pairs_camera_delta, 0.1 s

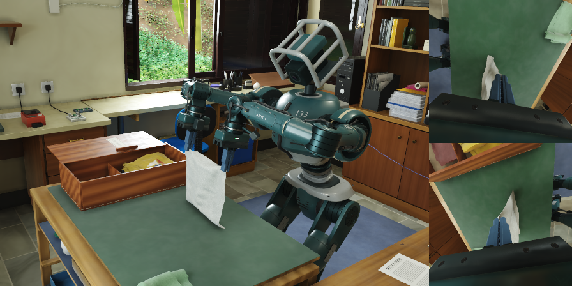R -95 16 1562, -21 96 18, 79 6 61, 2. L 36 80 1394, -21 96 19, -79 -5 -61, 2. Base. Camera 764, 3 -95 -32

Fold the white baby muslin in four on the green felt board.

R: position x=-20 y=+20 z=-6 rotation rx=+0.1 ry=+0.1 rz=-0.2 grip=-2 | L: position x=-19 y=+20 z=-7 rotation rx=+0.1 ry=+0.0 rz=-0.1 grip=-2 | base forward=+0 left=+0 turn_left=+0.0
